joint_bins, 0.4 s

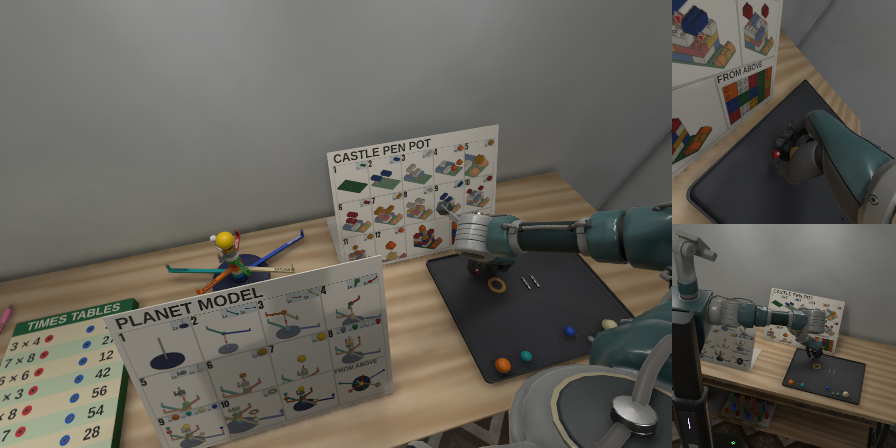R joints 58 80 -101 98 39 -69 130, 370 -524 36, -2 0 -100, 6 -100 0, 17, tips 15 31 124, 24 63 126, 6 63 125, -10 40 66, -21 39 60. Torso joints 750. Base. Head -24 50. Camera 123 -37 707, 59 -26 -77, -41 -91 0

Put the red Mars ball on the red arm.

124 124 127 123 126 132 132 45 128 128 128 128 128 128 128 128 128 128 128 128 128 128 128 128 128 128 128 128 128
